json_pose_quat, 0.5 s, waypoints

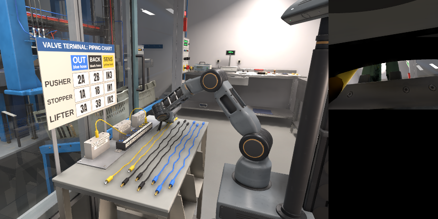R 533 -268 25, 2 -86 -51, 100 2 0, 12. Base. Camera 139 861 408, 34 -90 -26, -93 -36 1
{"arm": {"position": [0.533, -0.268, 0.025], "rotation": [0.352, 0.607, 0.623, -0.346], "gripper": 0.012}, "base": [0.000, 0.000, 0.000]}

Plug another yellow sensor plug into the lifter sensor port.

{"arm": {"position": [0.528, -0.260, 0.053], "rotation": [0.312, 0.643, 0.624, -0.316], "gripper": 0.000}}
